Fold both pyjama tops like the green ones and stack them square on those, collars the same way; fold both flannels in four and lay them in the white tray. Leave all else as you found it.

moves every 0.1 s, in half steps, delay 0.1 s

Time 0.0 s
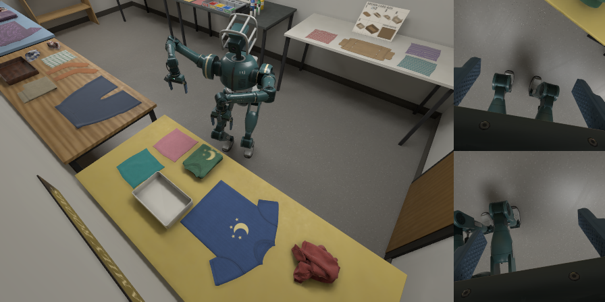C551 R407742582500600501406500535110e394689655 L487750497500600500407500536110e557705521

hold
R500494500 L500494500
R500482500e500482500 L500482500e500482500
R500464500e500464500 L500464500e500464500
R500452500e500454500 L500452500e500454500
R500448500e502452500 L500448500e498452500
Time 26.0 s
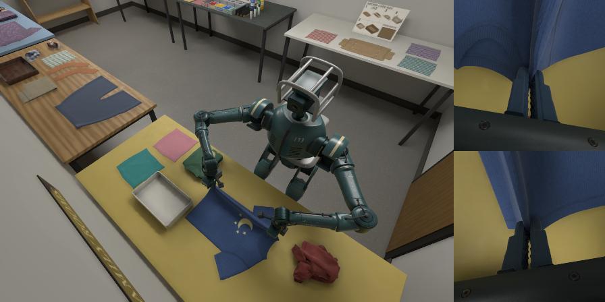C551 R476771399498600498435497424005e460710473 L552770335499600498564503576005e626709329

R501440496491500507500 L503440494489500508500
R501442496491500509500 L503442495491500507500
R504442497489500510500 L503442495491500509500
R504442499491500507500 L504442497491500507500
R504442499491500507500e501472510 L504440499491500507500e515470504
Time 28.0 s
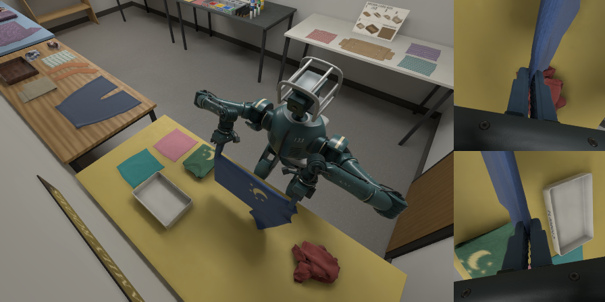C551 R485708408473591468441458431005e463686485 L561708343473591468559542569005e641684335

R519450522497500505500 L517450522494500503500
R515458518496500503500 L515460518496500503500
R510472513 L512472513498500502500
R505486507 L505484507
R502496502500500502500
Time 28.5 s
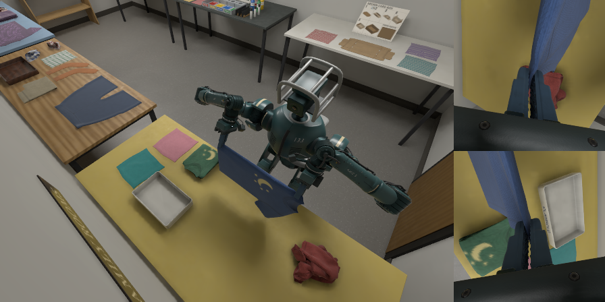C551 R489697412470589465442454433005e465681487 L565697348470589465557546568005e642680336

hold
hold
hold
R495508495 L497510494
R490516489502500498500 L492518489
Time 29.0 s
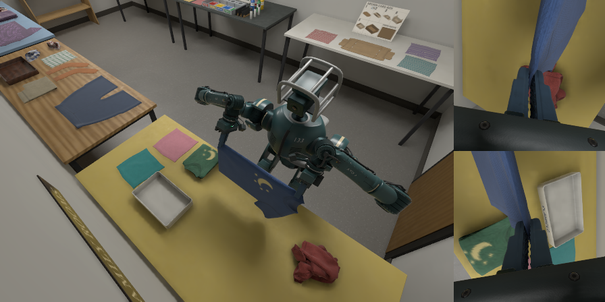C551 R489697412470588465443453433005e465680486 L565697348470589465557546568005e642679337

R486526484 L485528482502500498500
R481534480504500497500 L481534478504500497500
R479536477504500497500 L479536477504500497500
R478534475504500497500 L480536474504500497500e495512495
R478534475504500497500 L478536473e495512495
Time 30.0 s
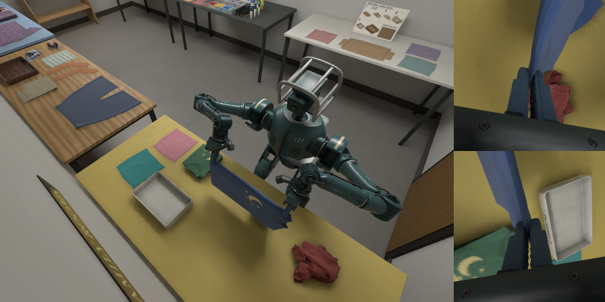C551 R478714400474592470441461430005e462688481 L554715335475592470559539570005e637687333

R476532473502500498500 L478532473502500498500
R476532473504500497500 L478532471504500497500
R476534471504500497500 L476532471504500497500
R476534471504500497500 L476532471502500498500
R476532473504500497500 L476532473504500497500
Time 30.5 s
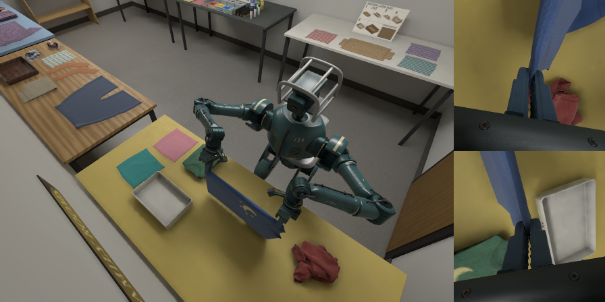C551 R472724392477593473440464429005e462691477 L548724328477593473560536571005e633691332

R476532473502500498500 L478532473504500497500
R476532473504500497500 L478532473504500497500
R478532473503500495500 L476532473503500495500
R478532471503500495500 L476532473503500495500e473506498
R476532473504500497500 L476534473506500497500e478504499
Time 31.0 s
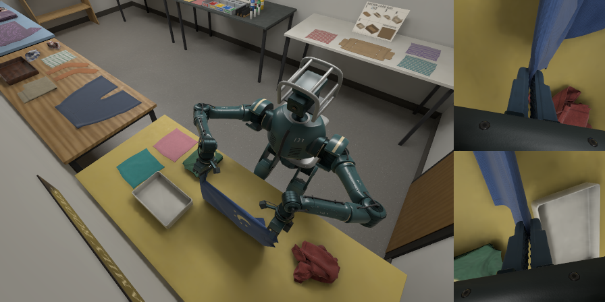C551 R465732385480595476439469427005e462695471 L541733320480595476562531573005e626694330

R476532473506500497500 L478532471506500497500e476508499
R476532471505500495500 L478532473503500495500
R476532471503500495500 L476532473503500495500
R476532473504500497500 L476532471504500497500
R478532473504500497500 L476530471504500497500
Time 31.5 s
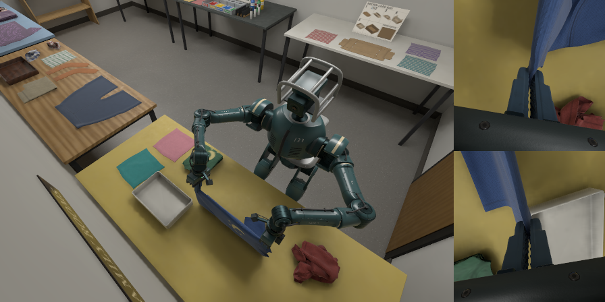C551 R459741377484597481438475426005e463699463 L535742312484597481563525574005e619697330

R478532473504500497500e508508471 L478530473504500497500
R481526478504500497500e508502473 L481526478504500497500
R488516485502500498500 L486518486502500498500
R493508493 L493508493
L498502498500500500500
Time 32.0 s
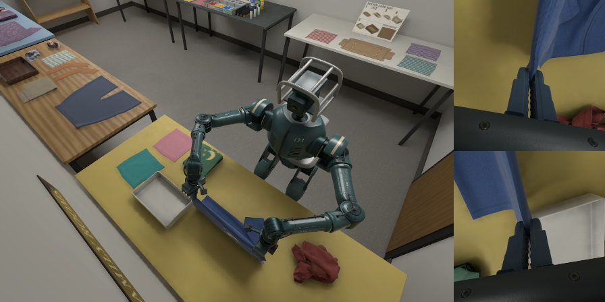C551 R454748371487598484437479425005e465701455 L530748307486598484563521574005e611700331

R500500500
hold
hold
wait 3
R505500507 L507500507
R512502515498502502500 L514500514498500502500
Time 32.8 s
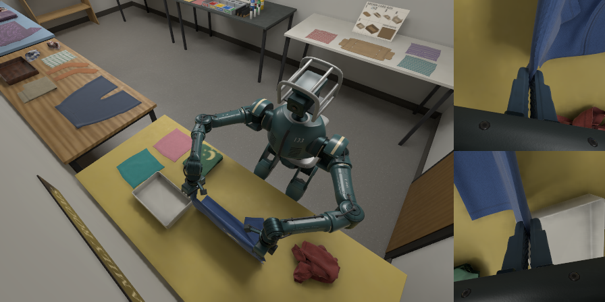C551 R454748371486598483437479425005e465701455 L530748307486598484563521574005e610700331

R519504524497502505500 L521502523497500505500
R524506529497500505500 L524506529495500505500
R524510531497500505500 L524510531495500505500
R522512529495500505500 L524510529495500505500
R522516527493500505500 L524514527495500505500
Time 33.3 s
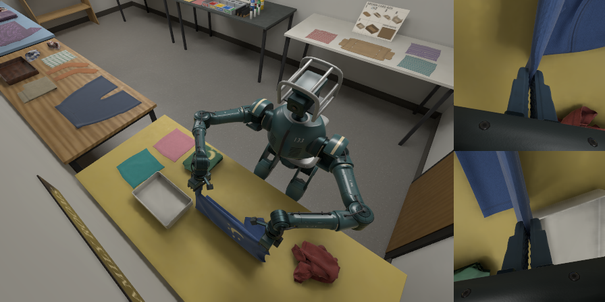C551 R460750378482596480437474427005e462702463 L536750314482596480562527574005e619701330

R522518525493500505500 L524516525493500505500
R519522524493500507500 L522522525493500505500
R519526524493500507500 L519526524493500507500e528508500
R519530524493500507500 L519530524493500507500e533504502
R517530522493500507500e497510525 L519530522493500507500e531508502
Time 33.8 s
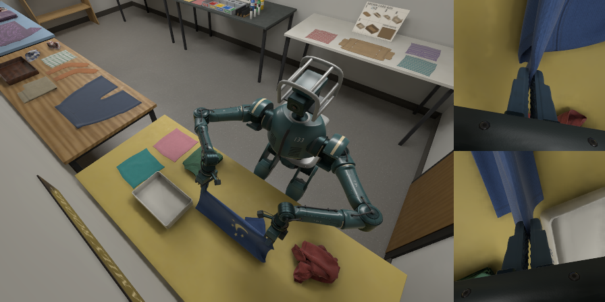C551 R466755385477593473439464429005e461704472 L542755320477593473560536571005e628704329

R517534522493500507500e497512525 L519532522491500507500
R517528520491500507500 L517530522491500507500
R519534524493500505500 L519532522493500507500
R517530522493500507500 L519530524493500507500
R517530524491502507500 L521528523493500507500
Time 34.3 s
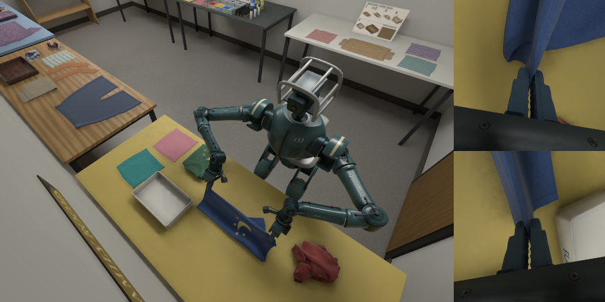C551 R471764391471590466442456432005e460708479 L547764326471589466557545568005e635707330

R519528524491502507500 L519528524493500507500
R519528524493500507500 L519528522491500505500
R519528524493500507500 L519528524491500505500
R517528524493500507500 L519528524493500507500
R517528524493500507500 L521528523493500507500
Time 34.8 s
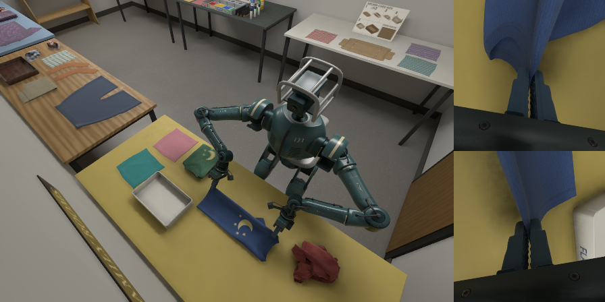C551 R476772398465585460445447436005e460713485 L552772333465584459555554564005e641712331

R519530522493500507500 L521528521493500507500
R517528522493500507500 L519526522493500505500
R515522520495500507500 L515522518493500505500
R510516515495500505500 L510514513495500505500
R505508507 L507508507
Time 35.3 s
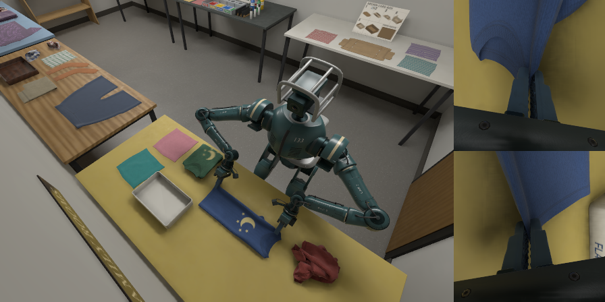C551 R481778403460580454448439439005e461718488 L557778338460579454551561560005e645717332

hold
hold
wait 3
R500500500 L500500502
L503500504498500500500
R502502502498500502500 L505502507
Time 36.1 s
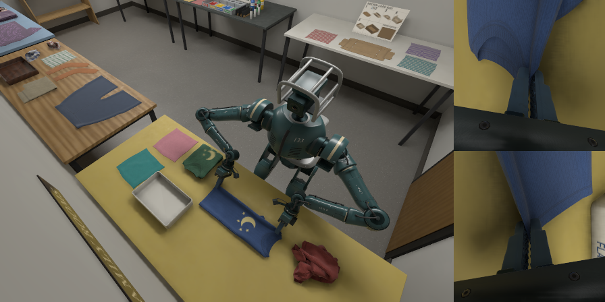C551 R481779404460579453449439440005e461719489 L558779339460579453551562560005e645718333

R502502502496500503500 L507502509496500503500
R502502502 L507502507
R500500502498500502500 L507502507
R500500502498500502500 L507502507498498500500
R500502502 L505500505
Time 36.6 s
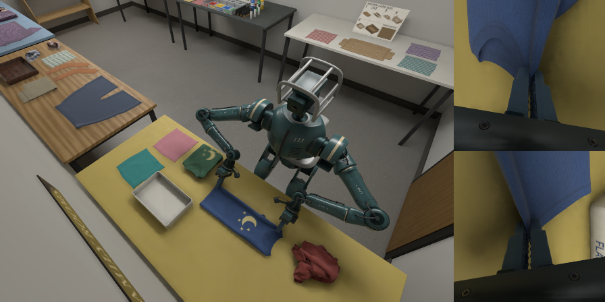C551 R482779404459577452450436441005e461720490 L559779341459577452550563559005e646719333

hold
hold
hold
R500500500500500500517 L500500500500500502517
hold
hold
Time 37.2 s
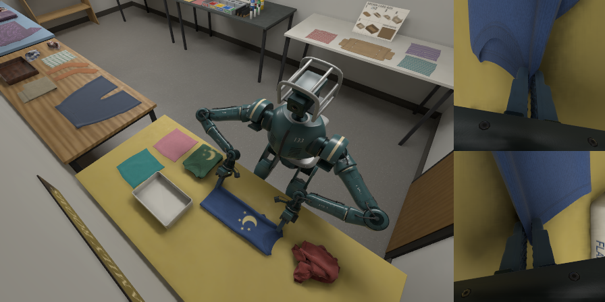C551 R482780404459577451450436441013e461720490 L560779342459577451549564559010e646720333

hold
hold
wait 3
R505492507 L505494505
R510482513 L512484511
R515474518 L516474516
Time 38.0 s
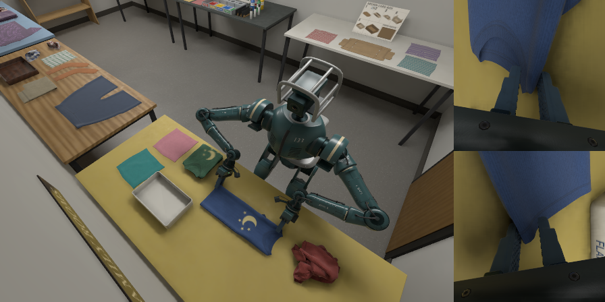C551 R482779405459577452450436441022e461720490 L560779342458577451549564559022e647720333

R517470520500500500503 L517470520500500498503e508484499
R516468514506496499500 L510470517504498497500e498482498
R513470508512494496500 L503482510506498497500e497484496
R508482503 Le496494499
R504494499504498497500
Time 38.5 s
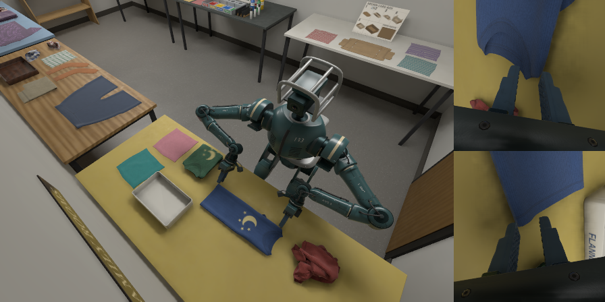C551 R486771409461579454451439438025e461716492 L563772346460578452549562561025e648716333

hold
hold
R498500500
L500500500
hold
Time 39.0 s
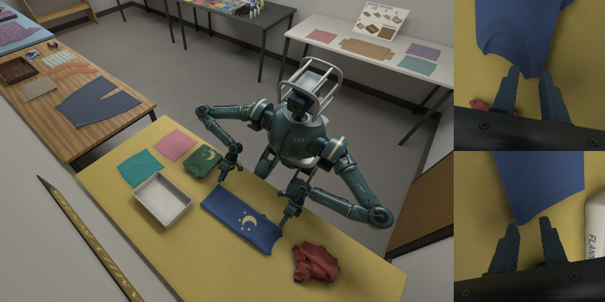C551 R487770409462581455451441436025e461715492 L563772346460578453550562561025e648716333

hold
R499496492504494501510 L492496503506494499511
R497490480510488501512 L483490506512486500512
R496484468516482500500e494476471 L473484510516480500500
R497482462520476499500e495472462 L469480512522476499500
R499482460522474499500e496470456 L465480513524474499500
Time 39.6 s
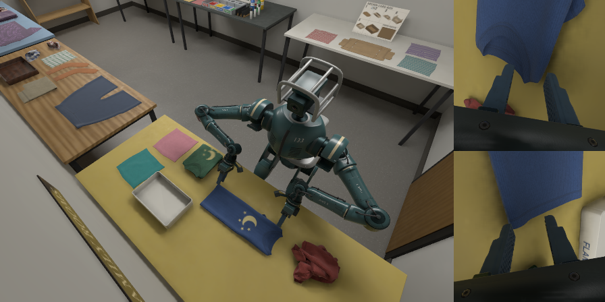C551 R486768405465583457456445429037e460713488 L560770348464582455544557570037e642715332

R500482458522474499500e498476452 L466482515524474501500
R500484458522474499500 L466484515524474501500
R502488457520474499503 L468488514524474499504
R502492457520474499500 L468492514524472499500
R504494457520472499504 L468496514522472501506
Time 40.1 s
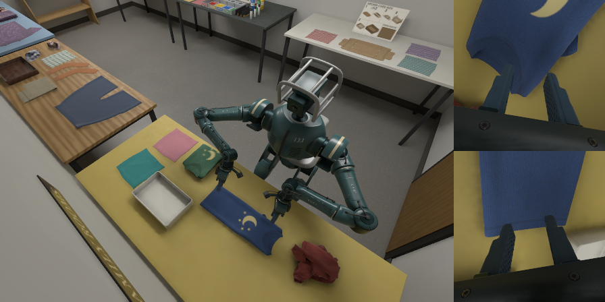C551 R485764394475591468476462411040e460706475 L551766351475591467524538589037e628714330

R506498455518470498500 L468498516518472500500
R510500452514468498500 L470500516514470500500
R511502450512466496500 L470502518510468501500
R513502450512466496505 L472504520510468501505
R515506449512466496500 L470504520512468500500
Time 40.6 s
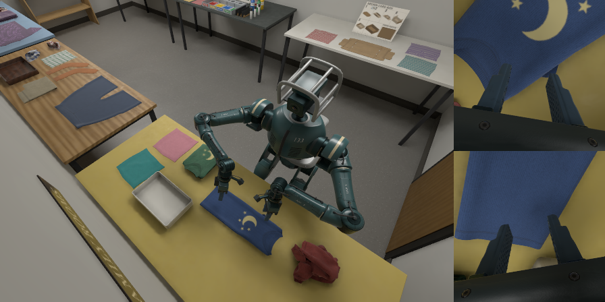C551 R487764381484596477503477403044e463705461 L542765356483596476497524597043e616716330

R517506447512466496500 L472504520512468500500
R519508447514466496500 L473506524510468501500
R521508449514466496505e530496439 L473506524510468501505
R524510450512466496500e532500441 L473508522512470500500
R522510451512466498500 L475508522512470500500
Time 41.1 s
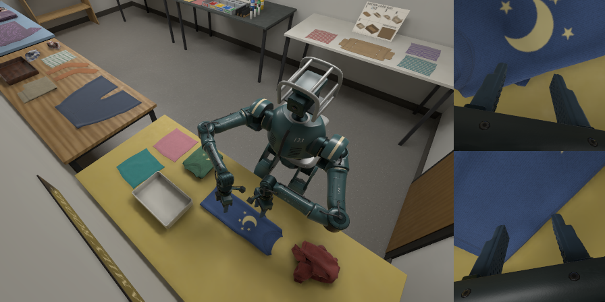C551 R492766367494599486533489406054e469705445 L535767362489598482467514594053e604719333

R522512455512466498500 L475510524510468501503
R522512457512466496505 L475510522510468501505
R523514461512468496500 L475512522512468500500e475506509
R523518463510468497500 L475516522512468500500e475510511
R520528467506468499500 L474526520510466501500
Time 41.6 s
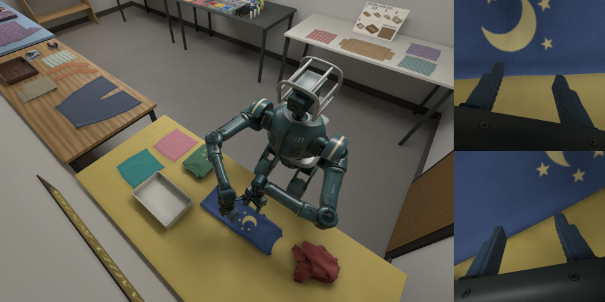C551 R498769354500600497561498421059e480708429 L528769368494599490441504581058e596722336

R518538471502470500500 L476536519508468499500
R515538478500476500500 L482536515506474497500
R512530484498484500500 L487530510504480497500
R505516493498492500500 L493518505502490500500
R502506498
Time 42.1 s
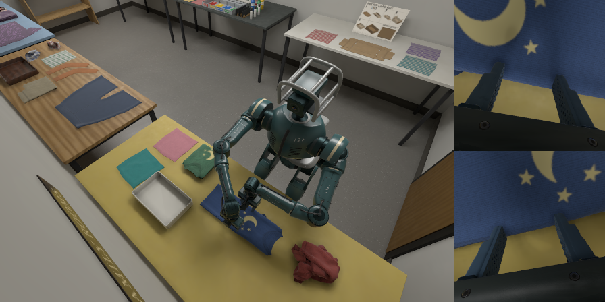C551 R502778347501600500578499438059e489713421 L522777372497600496422500562058e590727340

hold
L500498500500500500500
R500500500 L500500500
R498510500 L500510498
R498520502 L500520498
R500516502 L500516498
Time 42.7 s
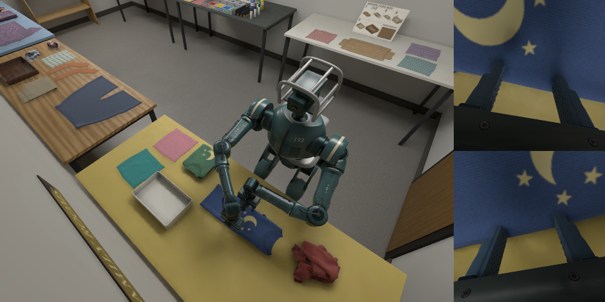C551 R502779347501600499579499439059e489714421 L522779373497600496421500561058e590728341

hold
hold
hold
R500502500 L500502500
R500506500 L500506500
R500508500 L500508500
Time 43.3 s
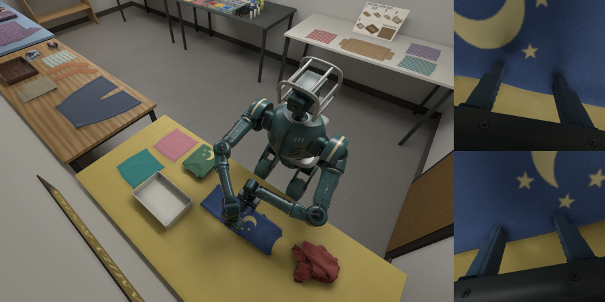C551 R502781347501600500579499439059e489715421 L522781372497600496421500561058e590729341

R500508500500500500496 L500506500500500500497
R500508500 L500506500
R500508498
L500506500
hold
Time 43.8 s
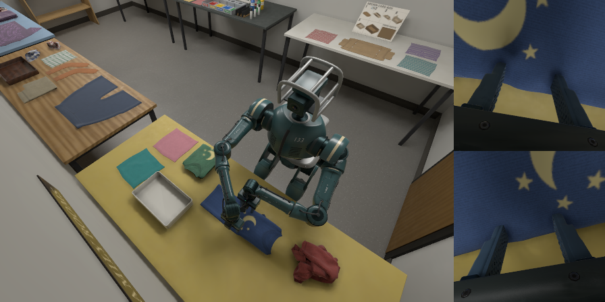C551 R502782347501600500579499439055e490716421 L522782372497600496421500561055e590730341

R500508500500500500500 L500508500
hold
R500506500 L500506500500500500497
L500506500500500500509
hold
R500508500500500500495 L500506500502500500495
hold
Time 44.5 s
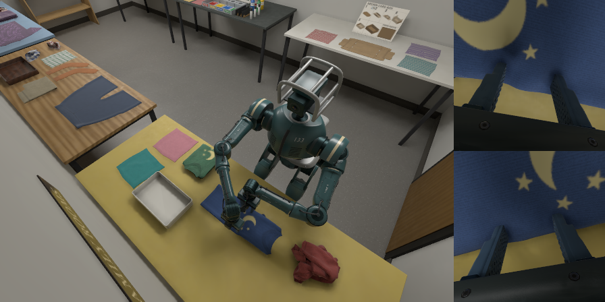C551 R502782347500600500579500439054e490716421 L522782372497600496421500561054e590730341

R500506500
hold
R500508500500500498494 L500508500500500500495
hold
L500506500
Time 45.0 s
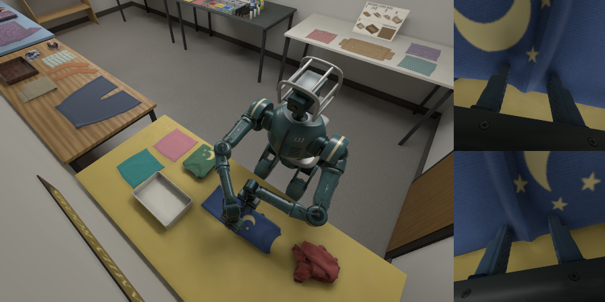C551 R502782347500600500579499439044e490716421 L522782372497600496421500561045e591730341

R500508500500500500500
R500508500500500500495 L500506500500500500494
hold
R500506500 L502508500
hold
R500508500500500500494 L500506500502500500495
hold
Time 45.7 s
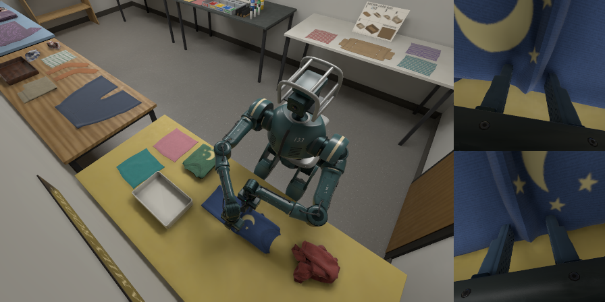C551 R502782347500600500579500439040e490716421 L522782372496600496421500561039e591730341

hold
L502508500
R500508500500500498495 L502508500500500498494
hold
R498506500
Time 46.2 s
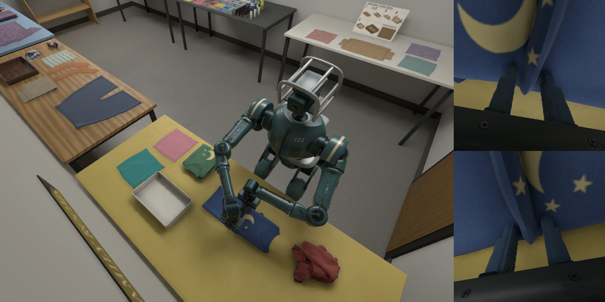C551 R502782347500600499579499439030e490716421 L522782372497600496421500561029e591730341

L500506500
R500508500500500500495 L500506500500500500495
L500508500
hold
hold
R500508500500500500494 L500506500502500500494
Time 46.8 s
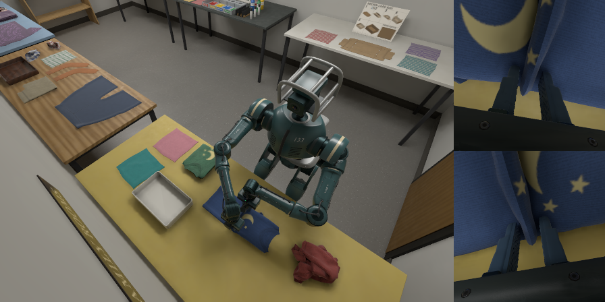C551 R502782347500600499579499439025e490716421 L522782372497600496421500561024e590730341

hold
hold
L502508500
R500506500502500500494 L502508500500500500495
hold
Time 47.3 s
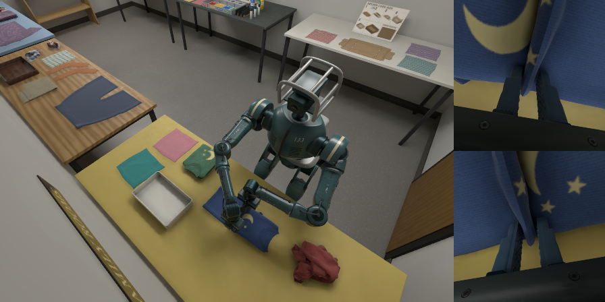C551 R502782347500600499579499439015e490716421 L522782372496600496421499561015e591730341

R500508500
hold
R498508500500500500493 L500506500500500498493
R498508500500500500493 L500508500500500498493
hold
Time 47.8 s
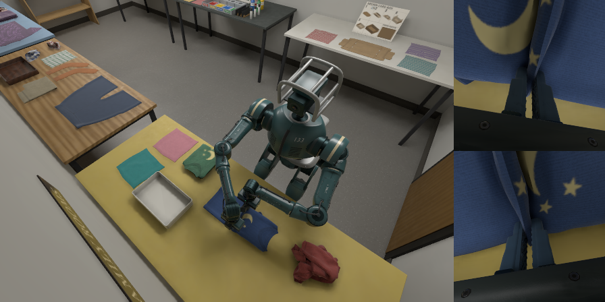C551 R502782347500600500579500439008e490716420 L522782372497600496421500561008e591730341

hold
hold
L500506500
hold
L500508500
hold
hold
hold
hold
L500506500
hold
hold
R500506500 L500508500
hold
R500508500
hold
L500506500
hold
hold
L500508500
hold
hold
hold
hold
hold
L502506500
hold
L500508500
hold
hold
hold
hold
L500506500
hold
hold
L500508500
hold
hold
hold
hold
hold
hold
L500506500
hold
hold
L500508500
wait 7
R500496500 L502494500502500500500
R500480500 L502480500504500497500
R500458498 L500462500505500495500
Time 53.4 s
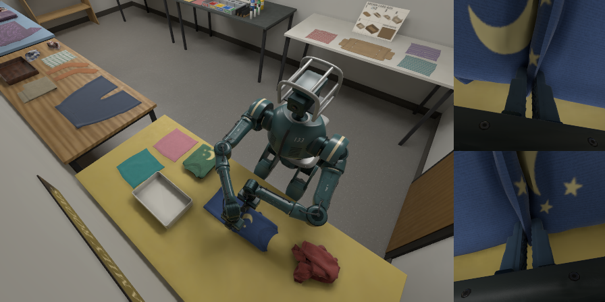C551 R502782347500600500579500439008e490716421 L522781372497600496421500561008e591730341

R500442498 L500446500505502495500
R500438500500502500500 L502438500
R500438502 L502440500502502500500
R500436502500504500500 L502438500
R498436502 L502438502500504500500e495450493
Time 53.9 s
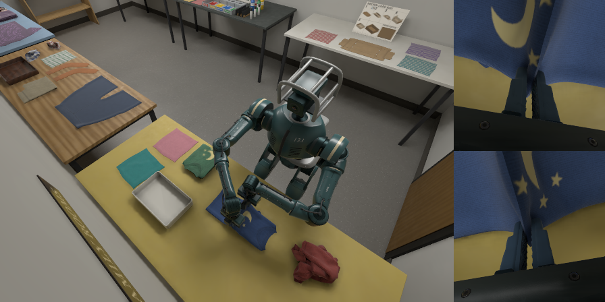C551 R502768347500600500578500438008e489709421 L522767372500600500422500562008e589724340

R498438502500504500500e498462502 L502438502500504498500e493438493
R499440504500504498500 L502438500500504498500e497436494
R497438506500508498500 L502438498500510498500e499438496
R495438507500514498500e497482505 L504438497500516498500e502444498
R493436509500522498500e497470508 L507438495498522498500e506440497
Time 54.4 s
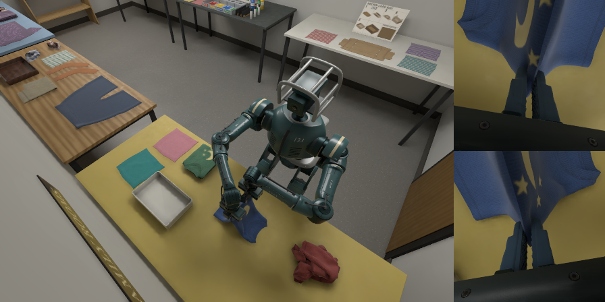C551 R502751348501600499575499434008e488700422 L523750372500600500425500566008e588708338

R489438512500526498500e494462513 L509436489498526498500e510440501
R487438512498528498500 L510438486498528498500e512436502
R486444514498528498500 L508444485498528498500e511442505
R485454512498528498500 L506456485497528496500e511454505
R485464510498528498500 L504464485495528497500e507460507
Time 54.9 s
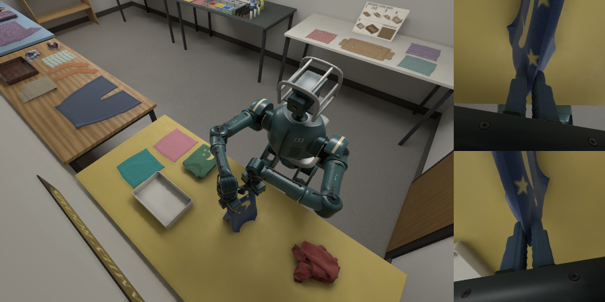C551 R499734351502600497558497418008e486692426 L525733370501600498443503582008e591692339

R487470510496528499500 L502472484494528497500e503468508
R487474510494528497500 L502474482494528497500e507468507
R485476508494528497500 L499476480494526499500e507468507
R487478508496528499500 L497478478494526499500e507478505
R489480508496528499500 L497482476495528497500e503488504
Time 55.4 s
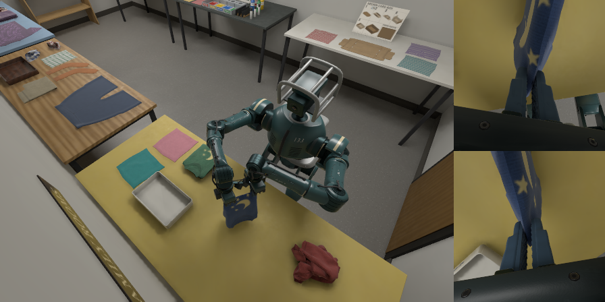C551 R495726354503600492534491406008e482688431 L525725365502600492466508594008e592683341

R487484508496526499500 L495484476494528497500e501490504
R487486506494526497500 L493486477494528499500e503484506
R489488506494528497500 L493488477494528499500e507476507
R488488504494528499500 L493488475494526499500
R490490503494528501500 L491490475494526501500
